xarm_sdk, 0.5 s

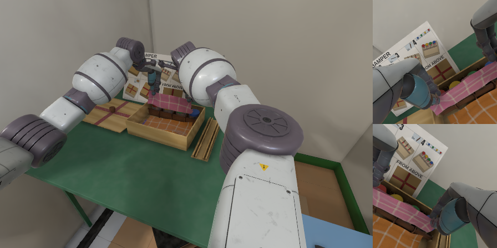R 1047 9 957, -3 -1 -100, 100 -9 -3, 0, tips 21 52 151, 29 67 154, 6 64 152. L 1063 197 958, -2 0 -100, -100 9 2, 0, tips 20 -48 154, 30 -63 155, 5 -60 154. Base. Camera 312 -190 1376, 77 22 -60, 29 -96 1
right.set_servo_cartesian([1047.3, 9.4, 957.5, -178.4, 0.5, 84.8])
right.set_gripper_position(0)
right.move_thumb(21.0, 51.6, 151.3)
right.move_index(29.1, 66.9, 154.1)
right.move_middle(6.1, 63.7, 152.4)
left.set_servo_cartesian([1063.2, 197.5, 958.4, 178.8, -0.1, -95.3])
left.set_gripper_position(0)
left.move_thumb(20.0, -48.2, 154.0)
left.move_index(30.0, -62.7, 155.0)
left.move_middle(5.3, -59.8, 153.6)
base.move(0.0, 0.0, 0.0)

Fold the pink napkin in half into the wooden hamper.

right.set_servo_cartesian([1007.4, 12.7, 919.6, -175.3, 0.4, 84.8])
right.move_thumb(24.7, 71.6, 143.1)
right.move_index(28.8, 50.9, 147.1)
right.move_middle(6.8, 59.5, 150.3)
left.set_servo_cartesian([1023.1, 201.9, 920.7, 175.2, 0.0, -95.2])
left.move_thumb(24.7, -78.7, 141.5)
left.move_index(28.4, -43.2, 146.1)
left.move_middle(6.4, -52.9, 149.9)
base.move(0.1, 0.0, 0.0)
